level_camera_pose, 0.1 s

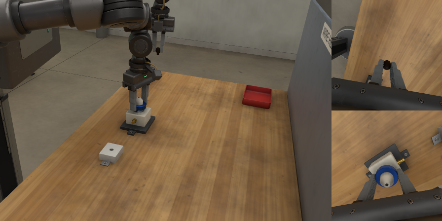R -61 497 973, 0 100 0, -58 0 -82, 48. L -7 380 1222, 0 100 0, 100 0 -10, 17. Base. Camera 575, 3 47 88, 100 -6 0
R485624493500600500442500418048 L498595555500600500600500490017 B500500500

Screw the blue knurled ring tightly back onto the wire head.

R485624493500600500410500457038 L498595555500600500600500490011
